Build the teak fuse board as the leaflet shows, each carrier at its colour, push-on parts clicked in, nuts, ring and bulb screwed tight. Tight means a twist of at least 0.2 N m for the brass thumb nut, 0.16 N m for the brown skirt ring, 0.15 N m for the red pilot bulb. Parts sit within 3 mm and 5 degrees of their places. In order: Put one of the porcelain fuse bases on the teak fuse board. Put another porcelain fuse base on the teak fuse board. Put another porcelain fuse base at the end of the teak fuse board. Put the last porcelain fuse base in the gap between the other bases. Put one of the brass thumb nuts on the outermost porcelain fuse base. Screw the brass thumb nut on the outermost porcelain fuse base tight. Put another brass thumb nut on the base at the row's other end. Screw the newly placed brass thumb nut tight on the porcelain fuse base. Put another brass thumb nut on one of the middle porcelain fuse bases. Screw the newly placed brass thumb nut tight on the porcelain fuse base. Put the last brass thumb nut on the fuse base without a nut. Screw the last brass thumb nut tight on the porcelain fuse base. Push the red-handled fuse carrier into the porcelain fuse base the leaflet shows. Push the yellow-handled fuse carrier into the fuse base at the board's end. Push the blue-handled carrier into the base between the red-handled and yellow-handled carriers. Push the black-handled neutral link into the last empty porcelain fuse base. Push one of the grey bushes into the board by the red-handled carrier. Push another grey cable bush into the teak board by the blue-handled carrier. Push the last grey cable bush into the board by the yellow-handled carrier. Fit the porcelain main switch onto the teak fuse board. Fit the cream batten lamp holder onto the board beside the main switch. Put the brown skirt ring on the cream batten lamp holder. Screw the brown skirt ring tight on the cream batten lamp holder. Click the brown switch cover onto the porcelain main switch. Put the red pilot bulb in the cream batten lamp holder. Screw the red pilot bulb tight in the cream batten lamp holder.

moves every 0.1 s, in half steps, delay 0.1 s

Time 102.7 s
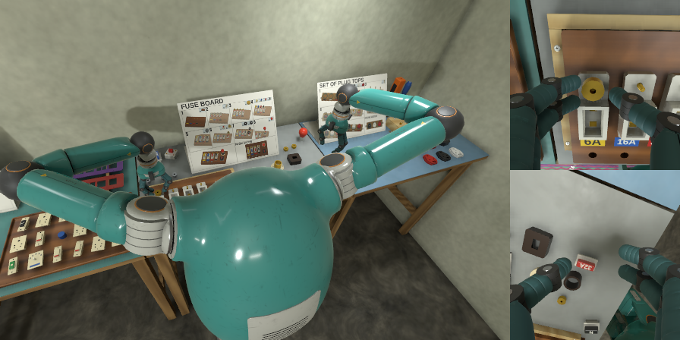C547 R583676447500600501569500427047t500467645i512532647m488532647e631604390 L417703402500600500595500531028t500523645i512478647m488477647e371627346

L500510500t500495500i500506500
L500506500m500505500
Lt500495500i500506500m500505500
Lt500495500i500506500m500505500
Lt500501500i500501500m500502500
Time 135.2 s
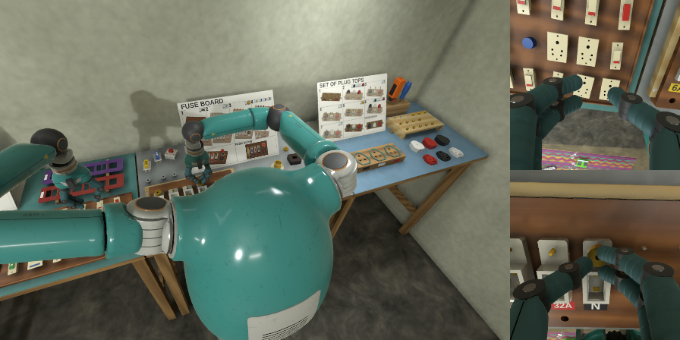C547 R455699415500600499585501552004t500489645i512510647m488510647e526638438 L378676369500600500590500543025t500522645i512479646m488479646e377603295

R503500497501378498500
R505502498501378498500
R505502498498378499500
R504500501498380499500
R503500503500378500500
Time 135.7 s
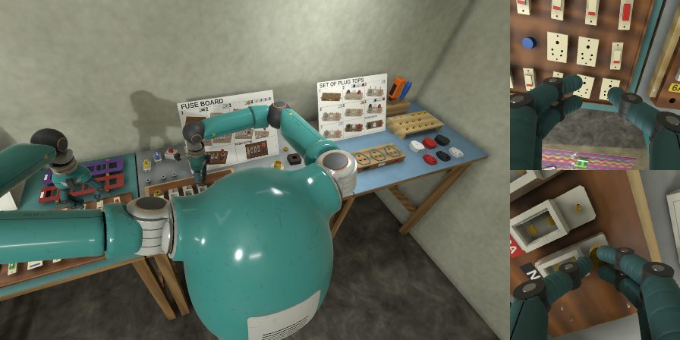C547 R456700414500600500479500598004t500489645i512510647m488510647e527636438 L378676369500600500590500543025t500522645i512479646m488479646e377603295

R504500501500378500500
R506500502501378498500
R503500503501378498500
R500502504499388497500
R501510503498428499500
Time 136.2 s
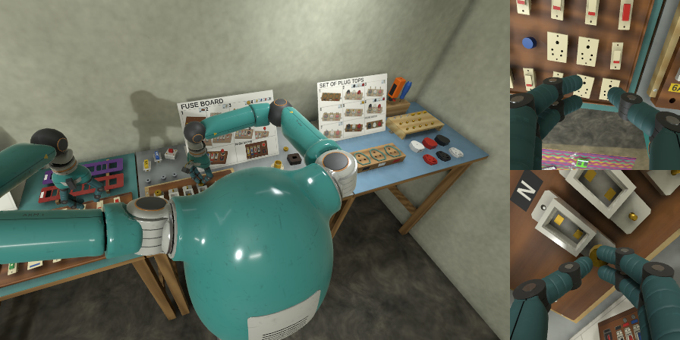C547 R457700415500600500406500535004t500489645i512510647m488510647e527634438 L378676369500600500590500543025t500522645i512479646m488479646e377603295

R500514500500482500500
R501512498500546500500
R501510496500594500500
R501510496500618500500m500501500
R500510496500624500500i500503500
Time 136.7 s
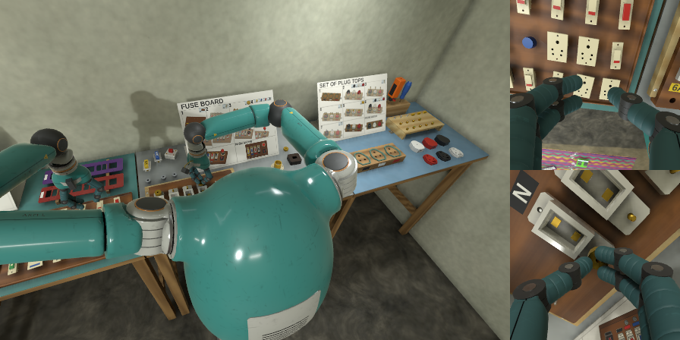C547 R456700414500600500417499555003t500489645i512508646m488510646e527634438 L377676369500600500590500543025t500522645i512479646m488479646e377604295

R499510497498626499500i500503501
R499510497498624499500i500504501
R498510499500624500500m500500501e499520497
R498510499500624500500i500504502
R498508499500626500500m500501502
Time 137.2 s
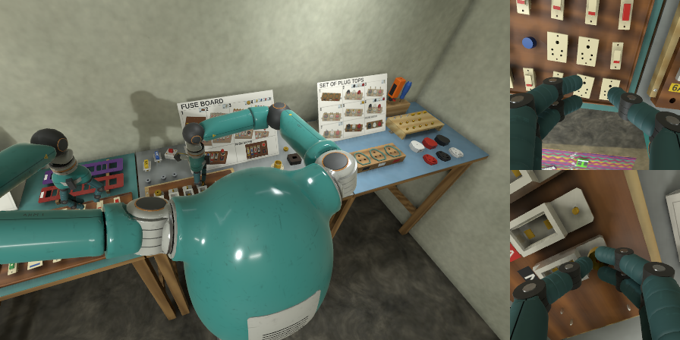C547 R455701414500600500514500599003t500489645i512508645m488510645e526637438 L378676369500600500590500543025t500522645i512479646m488479646e377604295

R499510502500626500500i500505502m500501502
R499510502499624502500i500505502
R499510502499624502500
R501510503499624502500m500502502
R501510503500624500500i500505502
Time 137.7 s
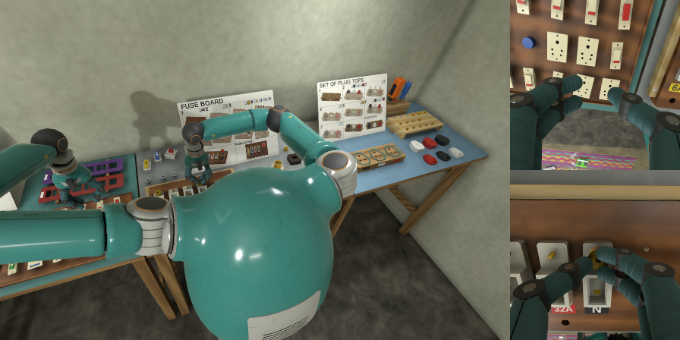C547 R454701415499600500595501530003t500489645i512509646m488509646e526640437 L378676369500600500590500543025t500522645i512479646m488479646e377604295

R501510503500624500500i500505503
R501510503500624500500m500503503
R503510503499624502500m500504503
R504512501499626502500e505528498
R506512502500624500500e506530496
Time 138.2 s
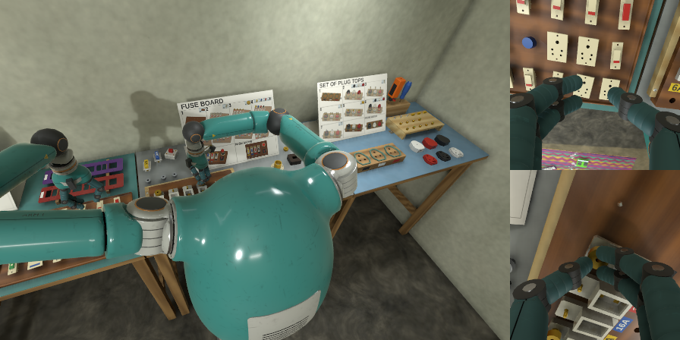C547 R455700416499600500569501427003t500489645i512509647m488509647e527642437 L378676369500600500590500543025t500522645i512479646m488479646e377604295

R506512502500624500500i500506502
R506512500500624500500m500505502
R506512500501618498500
R504512500501576498500i500506502m500505502
Rm500505502
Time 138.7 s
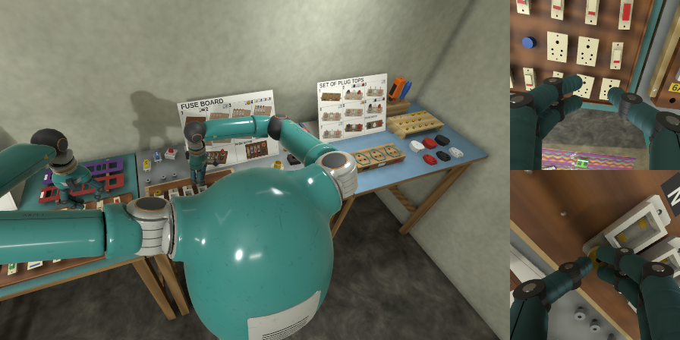C547 R456700416500600500470500405003t500489645i512509647m488509647e528648436 L378676369500600500590500543025t500522645i512479646m488479646e377604295

Ri500506502
Rm500505502
hold
R503504499m500505502
R503496499501494498500i500507503
R499496497501452498500
R496498499500408500500i500503501m500502500
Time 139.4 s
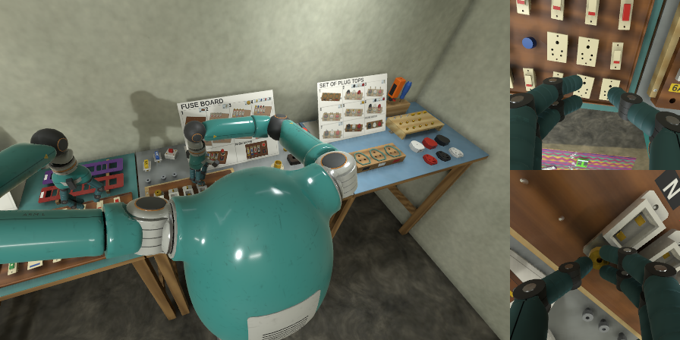C547 R456700416500600500472500404007t500489645i512514648m488513648e528648437 L377676369500600500590500543025t500522645i512479646m488479646e377604295

R496500500498386499500i500496499m500498499
R496500500498378499500i500495498m500496499
R496500499500378500500i500495498m500497499
R497500497500378500500m500498499
R497500497500378500500
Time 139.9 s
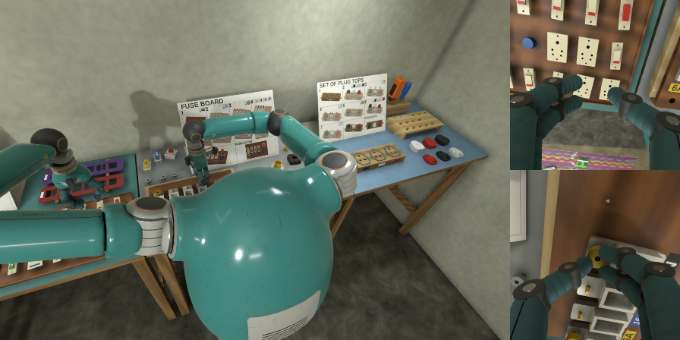C547 R455700416499600500570500428005t500489645i512511647m488511647e527643437 L378676369500600500590500543025t500522645i512479646m488479646e377603295

R497500497501378498500
R500502496501378498500
R500502496498378499500
R501500496498378499500
R503500497498378499500
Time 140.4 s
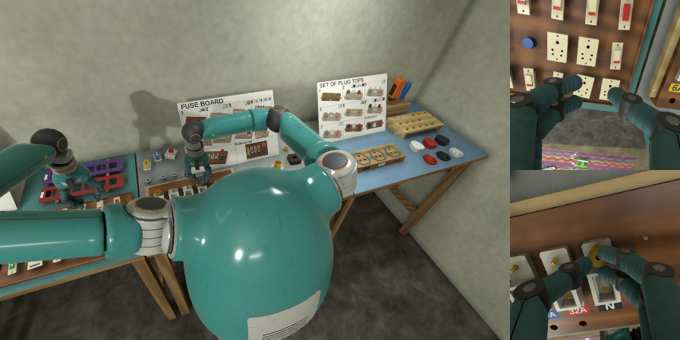C547 R455700415500600500590500543004t500489645i512511647m488510647e526639437 L378676369500600500590500543025t500522645i512479646m488479646e377603295

R503500497500380500500
R503500497500380500500
R503500497500378500500
R504500500499378497500
R504502500499378497500
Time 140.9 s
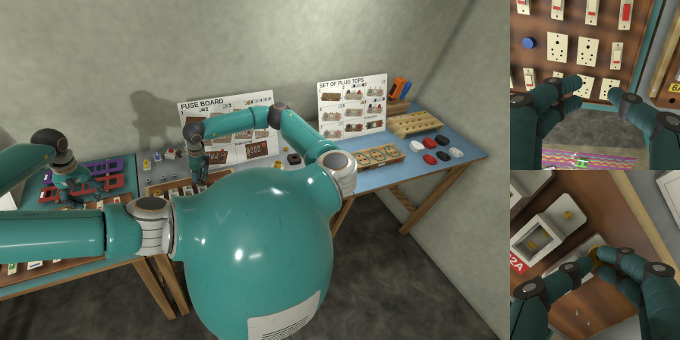C547 R456700414500600500512500599004t500489645i512510647m488510647e527637438 L378676369500600500590500543025t500522645i512479646m488479646e377603295

R504502501500378500500
R504500501500380500500
R503498503500378500500
R503500503498380499500
R502502505499386497500
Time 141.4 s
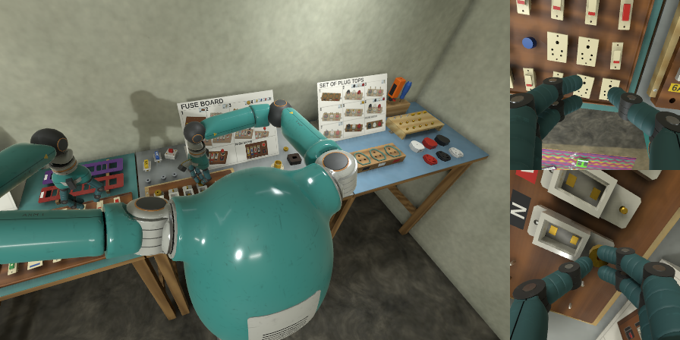C547 R457700414500600500410500544004t500489645i512510647m488510647e527634438 L378676369500600500590500543025t500522645i512479646m488479646e377603295

R501510503501428498500
R500516500500480500500
R499512497499546502500e500518500
R501510496500596500500e500520500
R500510496500618500500
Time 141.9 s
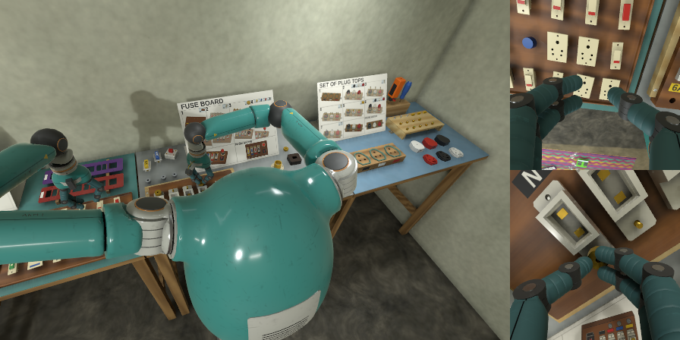C547 R456701415500600500407500537003t500489645i512508646m488510646e527635438 L378676369500600500590500543025t500522645i512479646m488479646e377603295

R500510496500622500500
R500510496498624499500i500503501
R499510497498624499500i500504502
R499510497498624499500i500504502m500500502
R498510499500626500500
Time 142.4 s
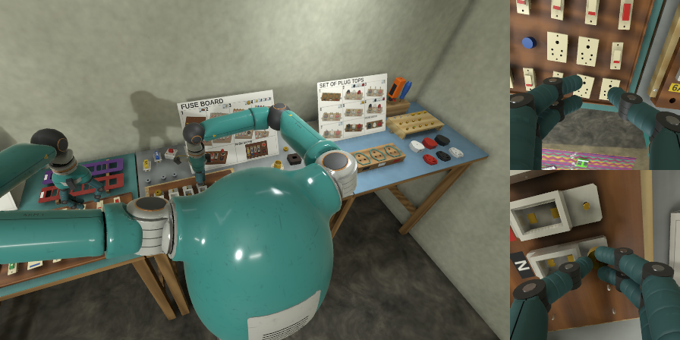C547 R455701414500600500503500600003t500489645i512508646m488510646e527638438 L378676369500600500590500543025t500522645i512479646m488479646e377604295

R498510499500624500500i500505502m500501502
R498510499500624500500
R497510501499624502500i500505502
R499510502499624502500
R501512503499624502500i500505502m500502502e503526497
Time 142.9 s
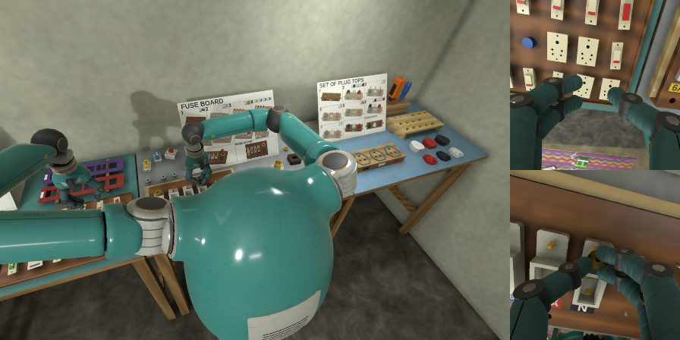C547 R455701415500600500591500541003t500489645i512509646m488509646e526640437 L378676369500600500590500543025t500522645i512479646m488479646e377604295

R501512503500626500500
R501512503500626500500m500503502
R503512503500624500500
R503512503500622500500m500504502
R503512503500624500500
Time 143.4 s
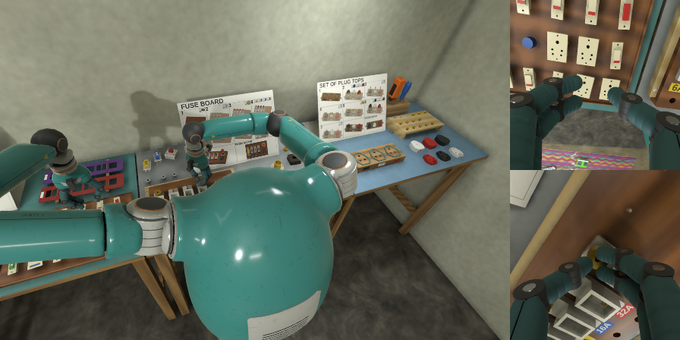C547 R455701416500600500583500444002t500489645i512509646m488508646e527644437 L378676369500600500590500543025t500522645i512479646m488479646e377604295

R506512502502624501500i500506502m500504502
R506512502502624501500m500505502
R506512500500624500500i500506503
R506512500500618500500i500506503e503532493
R504512500501576498500
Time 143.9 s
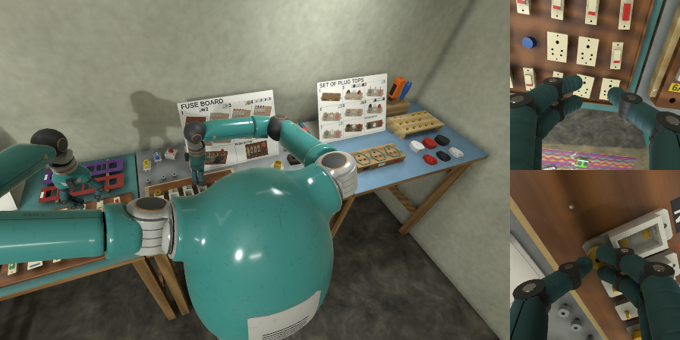C547 R456701416499600500477500403003t500489645i512509646m488510646e528650436 L378676369500600500590500543025t500522645i512479646m488479646e377603295

R504512500501530498500i500507503m500504502
hold
hold
R502504501
R502496501501492498500i500508503
R500496500501452498500m500503502
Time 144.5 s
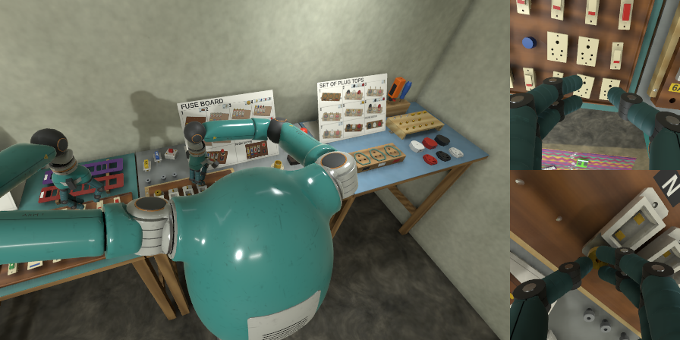C547 R456700416500600500466500406004t500489645i512510647m488511647e528650436 L378676369500600500590500543025t500522645i512479646m488479646e377604295

R498498499500406500500m500500501
R496498499498384499500i500497499m500497499
R496500499498380499500i500495498
R494500498500380500500i500494497
R496500499500378500500i500496498m500499499
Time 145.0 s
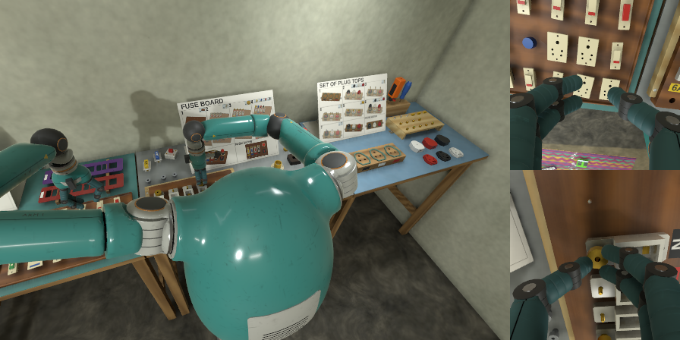C547 R455700416500600500543500410006t500489645i512514648m488511648e527646437 L378676369500600500590500543025t500522645i512479646m488479646e377603295

R497500497500378500500
R498502495499380497500
R500502496501380498500
R500500496500378500500
R501500496498378499500
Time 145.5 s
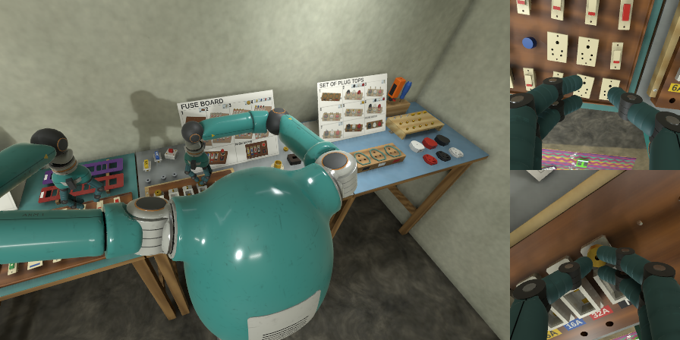C547 R455700415500600500600500499004t500489645i512510646m488510647e526642437 L378676369500600500590500543025t500522645i512479646m488479646e377603295

R501500496498378499500
R503500497500380500500e502498501
R503500497500378500500
R505502498499378497500
R504500500499378497500
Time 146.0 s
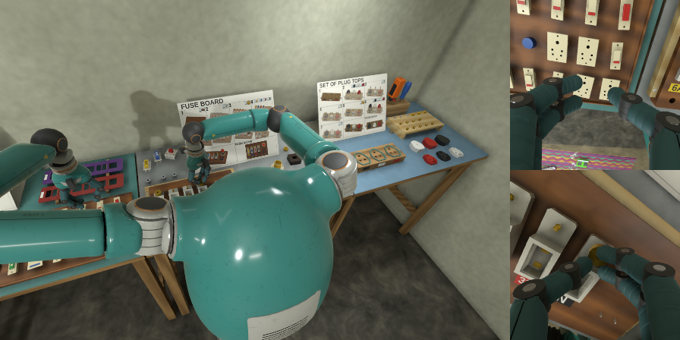C547 R455700414500600500544500590004t500489645i512510646m488510647e527639437 L378676369500600500590500543025t500522645i512479646m488479646e377603295

R504500501500378500500
R504500501500378500500
R504502501498378499500
R503500503498378499500
R502500505500380500500
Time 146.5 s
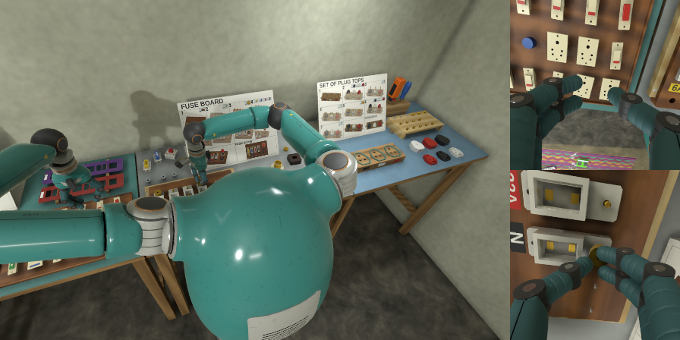C547 R456700414500600500438500579004t500489645i512510646m488510647e527637438 L378676369500600500590500543025t500522645i512479646m488479646e377603295

R503502503501386498500
R501508503501428498500
R500514500500480500500
R501512498500544500500
R501510496500596500500i500501501
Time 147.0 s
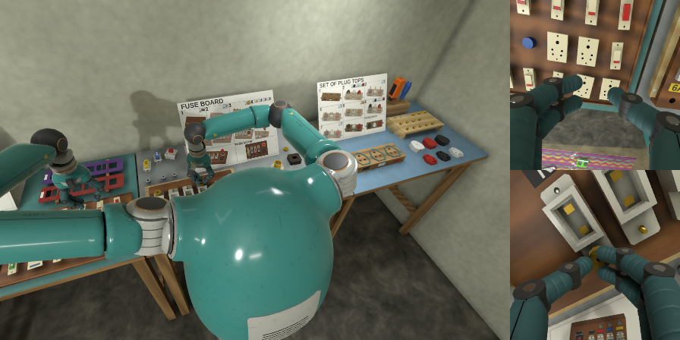C547 R456701415500600500402500520003t500489645i512509646m488510646e527636438 L378676369500600500590500543025t500522645i512479646m488479646e377603295

R500510496500618500500
R500510496498622499500
R499510497498626499500e499522497
R499510497500626500500i500503501e499524497
R499510497500624500500i500504502m500501501
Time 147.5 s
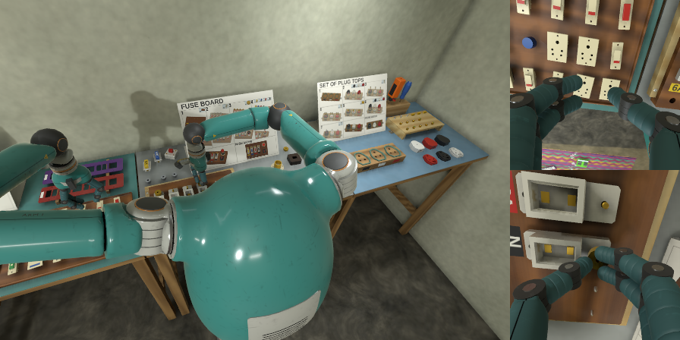C547 R456701414500600500460500592002t500489645i512508646m488510646e527638438 L378676369500600500590500543025t500522645i512479646m488479646e377604295

R499510497500624500500
R498510499497624501500m500501502
R500510500499624502500i500505502
R499510502500626500500i500505502
R499510502500624500500
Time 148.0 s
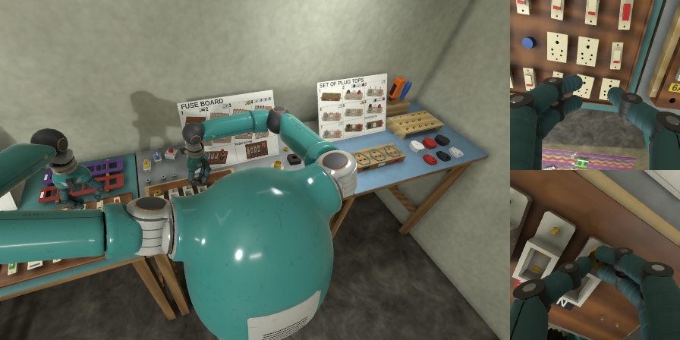C547 R455701415499600500573500569002t500489645i512508646m488509646e526642437 L378676369500600500590500543025t500522645i512479646m488479646e377604295

R499510502499624502500
R501510503499624502500i500505502m500503502
R501510503500624500500i500506502
R501510503500624500500e501528496
R503512503500624500500m500504502
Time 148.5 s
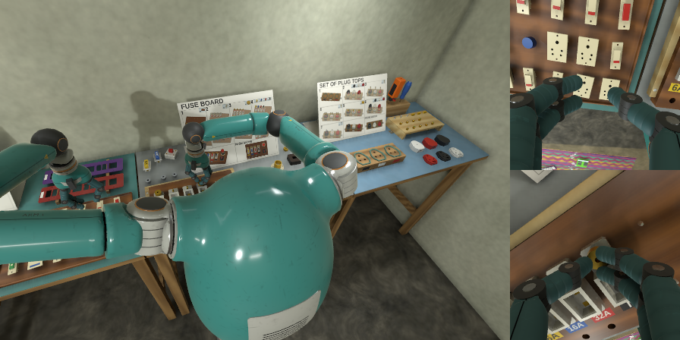C547 R455701416500600500594500465003t500489645i512510646m488509646e527646436 L378676369500600500590500543025t500522645i512479646m488479646e377604295

R506512502500626500500i500505502
R506512502500624500500i500505503
R506512502500624500500i500506503m500504503
R506512500502624501500
R506512500502616501500m500504503
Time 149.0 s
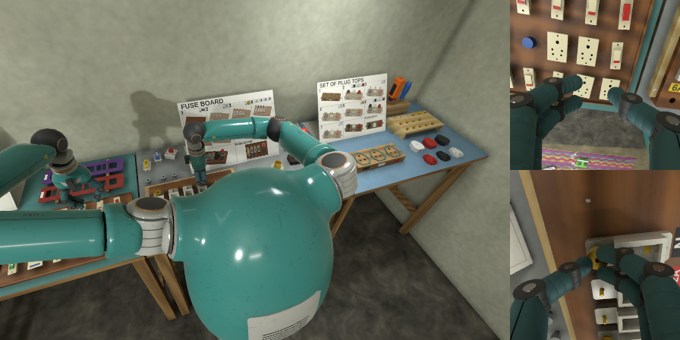C547 R455701416499600500508500400003t500489645i512510646m488509647e528651436 L378676369500600500590500543025t500522645i512479646m488479646e377604295

R504512500501574498500
Rm500505502
hold
hold
R503504499
R503496499500494500500e500484504
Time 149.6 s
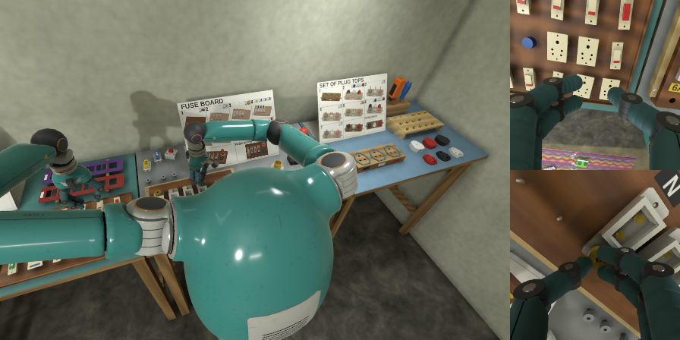C547 R456701416500600501466500406004t500489645i512510647m488510647e528652435 L378676369500600500590500543025t500522645i512479646m488479646e377604295

R501496498500456500500e502470507
R497498501500412500500i500503501m500502500
R496500500499390497500i500497498m500498498
R494500498499386497500i500495498m500497498
R494500498498386499500m500497499
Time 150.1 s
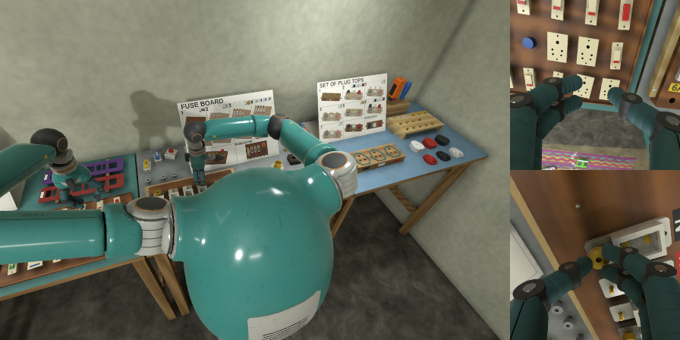C547 R455700416500600500528500404006t500489645i512513648m488512647e527646437 L378676369500600500590500543025t500522645i512479646m488479646e377603295

R496500499500386500500
R497500497500386500500
R500502496498386499500
R500502496498386499500
R500500496500386500500
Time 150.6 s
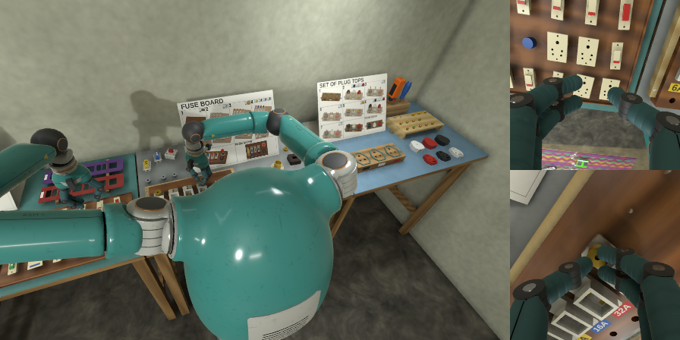C547 R455700415500600500594500467004t500489645i512510647m488510647e527642437 L378676369500600500590500543025t500522645i512479646m488479646e377603295

R501500496500386500500
R501500496500386500500
R501500496500388500500
R503502497499386497500
R503502497499386497500
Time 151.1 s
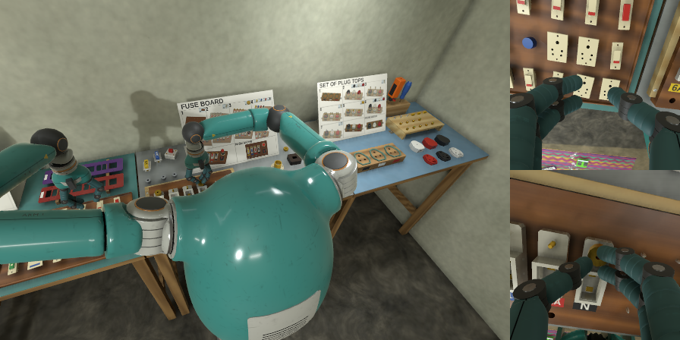C547 R455700414500600500568500573004t500489645i512510647m488510647e526638437 L378676369500600500590500543025t500522645i512479646m488479646e377603295

R503502499500394500500
R503508499500432500500
R502516501500482500500
R497512501500542500500
R496510500500588500500e499522497
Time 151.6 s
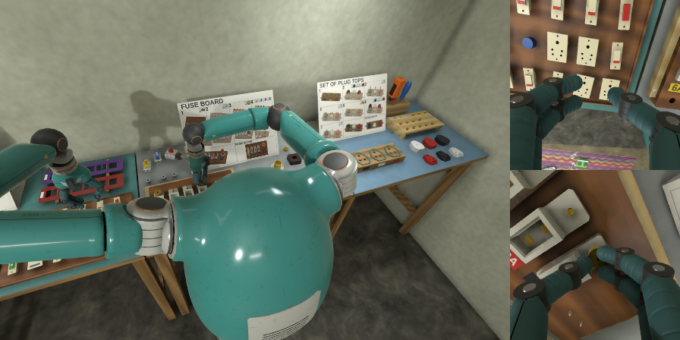C547 R456701414500600500519500598003t500489645i512509646m488509646e527638437 L378676369500600500590500543025t500522645i512479646m488479646e377603295

R496510500499610502500e499524497
R497510501499616502500i500503501m500501501
R497510501499618502500
R497510503499618502500
R499510504500616500500i500504501
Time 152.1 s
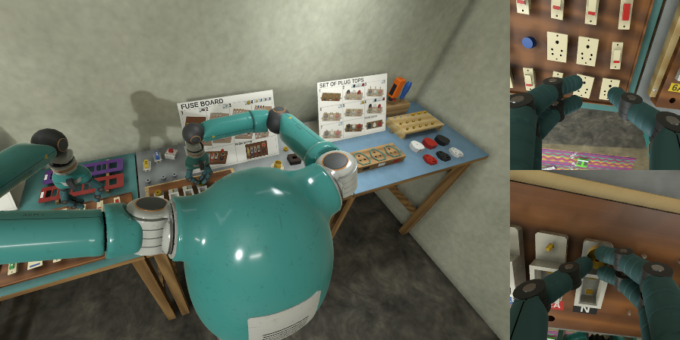C547 R455701415500600500588500547002t500489645i512508646m488509646e526641437 L378676369500600500590500543025t500522645i512479646m488479646e377604295

R500510504500618500500
R500510504499618502500
R502510505501618503500i500504502m500502502
R502510505502618501500
R503510503500618500500
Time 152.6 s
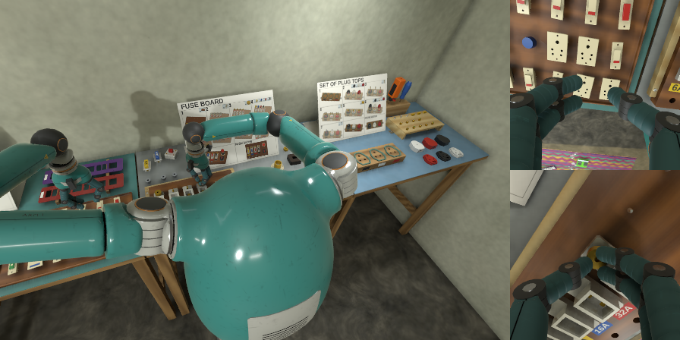C547 R455701416499600500578501438004t500489645i512510646m488510646e527645437 L378676369500600500590500543025t500522645i512479646m488479646e377603295

R501512503500616500500e503528497
R501512503502616501500e502530494
R502512501502618501500m500499501
R502512501502610501500
R501512503502572501500i500499499m500499501
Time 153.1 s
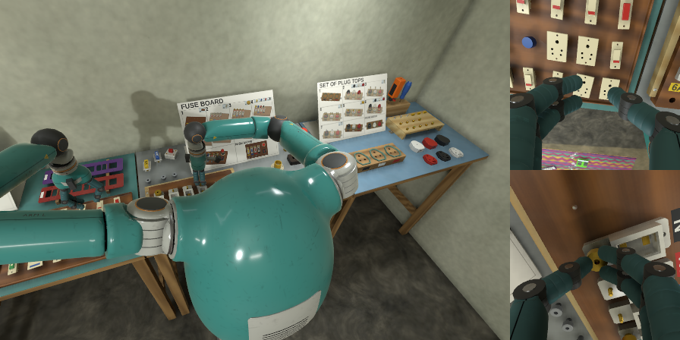C547 R456701415500600500486500401005t500489645i512512648m488511647e528650436 L378676368500600500590500543025t500522645i512479646m488479646e377603295

Ri500498499m500499501
R500512506501508498500
hold
hold
R499500508m500499501
